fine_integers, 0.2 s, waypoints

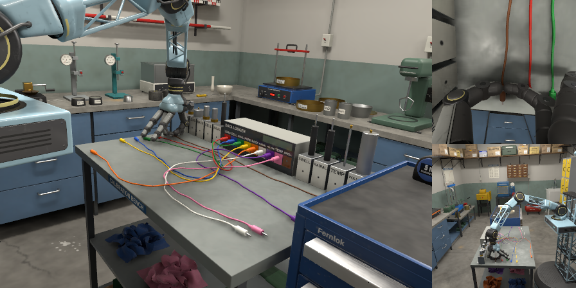R 808 302 857, -5 0 -100, -100 4 5, 0, tips 0 -14 158, 30 121 160, 0 8 161, -30 125 157. Base. Camera -106 -686 1242, 74 61 -29, 65 -76 6
80779,30195,85738,21450,-22393,-573,0,0,-1432,15800,3034,12149,15990,0,841,16052,-3034,12472,15687,0,0,0

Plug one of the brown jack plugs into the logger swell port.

80825,30175,86867,21452,-22393,-571,20,0,-1205,15621,3034,11941,16197,0,347,15756,-3034,11816,16245,6,0,0
